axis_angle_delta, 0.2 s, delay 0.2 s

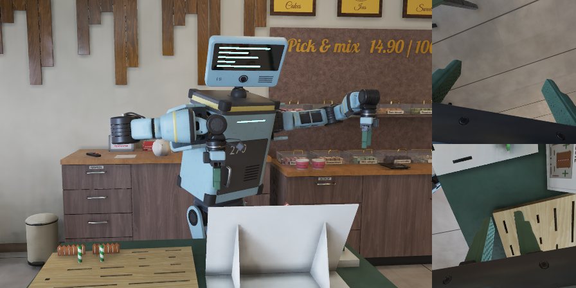R 299 -349 1062, 1 0 -100, 82 -57 1, 28. L 415 431 1151, 0 -1 -100, -35 94 -1, 110. Base. Camera 1323 -1241 1367, -75 65 -12, 66 76 0

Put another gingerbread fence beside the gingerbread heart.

right position: -4.7 -8.6 -1.6; rotation: -0.09 1.00 0.00 0.5
left position: 0.0 0.0 0.0
base: 0.0 0.0 0.0
